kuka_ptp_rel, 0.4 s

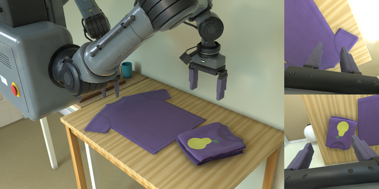R joints -7 130 12 122 -69 34 135, 374 -404 304, 0 0 -100, 0 100 0, 94. L joints 119 8 -107 129 -62 14 -102, 287 5 179, 0 0 -100, -74 67 0, 43. Torso joints 527. Base. Camera -356 -935 777, 57 67 -47, 74 -67 -5

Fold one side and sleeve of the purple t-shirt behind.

R: PTP_REL {A1 0.04, A2 0.02, A3 0.00, A4 -0.02, A5 -0.03, A6 0.05, A7 -0.03}
L: PTP_REL {A1 -5.10, A2 0.84, A3 -5.27, A4 4.46, A5 1.40, A6 -9.31, A7 16.70}
L: GRIP(32.0)
